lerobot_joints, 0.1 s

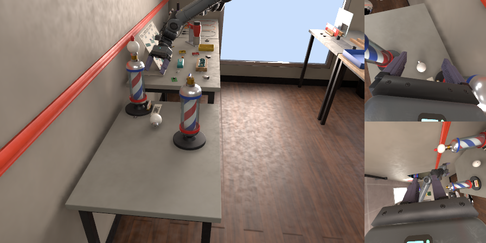R joints 21 39 -86 116 30 -2 -64, 362 62 526, 59 81 0, 0 0 -100, 34. L joints 35 52 -67 71 -29 -59 -44, 515 551 319, 30 62 -72, 87 -48 -5, 90. Torso joints 767. Base. Camera 251 1806 822, 8 -84 -54, -100 -10 0
{"right_j1.pos": 20.9, "right_j2.pos": 39.5, "right_j3.pos": -86.0, "right_j4.pos": 115.9, "right_j5.pos": 29.9, "right_j6.pos": -1.5, "right_j7.pos": -63.8, "right_grip.pos": 36, "left_j1.pos": 35.4, "left_j2.pos": 52.3, "left_j3.pos": -67.0, "left_j4.pos": 70.8, "left_j5.pos": -28.7, "left_j6.pos": -59.5, "left_j7.pos": -44.1, "left_grip.pos": 96, "t1.pos": 767.0, "forward.pos": 0.0, "left.pos": 0.0, "turn_left.pos": 0.0}

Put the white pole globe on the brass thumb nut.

{"right_j1.pos": 20.9, "right_j2.pos": 39.5, "right_j3.pos": -86.0, "right_j4.pos": 115.9, "right_j5.pos": 29.8, "right_j6.pos": -1.5, "right_j7.pos": -63.8, "right_grip.pos": 36, "left_j1.pos": 35.3, "left_j2.pos": 50.8, "left_j3.pos": -67.8, "left_j4.pos": 69.6, "left_j5.pos": -25.0, "left_j6.pos": -61.1, "left_j7.pos": -42.5, "left_grip.pos": 96, "t1.pos": 767.1, "forward.pos": 0.0, "left.pos": 0.1, "turn_left.pos": 0.0}
